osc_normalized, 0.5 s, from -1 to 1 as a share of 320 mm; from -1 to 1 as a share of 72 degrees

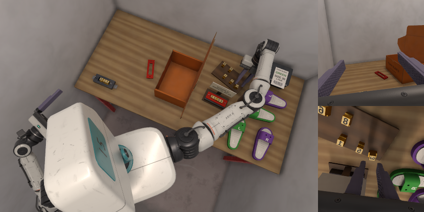R 263 -692 907, -24 25 -94, -71 -71 0, 27. L 384 166 1122, 51 -86 0, -85 -51 14, 128. Base. Camera 54 -131 1940, 22 -8 -97, -33 -95 0

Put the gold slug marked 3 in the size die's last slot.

[-0.007, 0.005, -0.051, 0.002, 0.001, -0.007, 0.64, 0.000, 0.000, 0.000, 0.000, 0.000, 0.000, -1.00, 0.000, 0.000, 0.000]
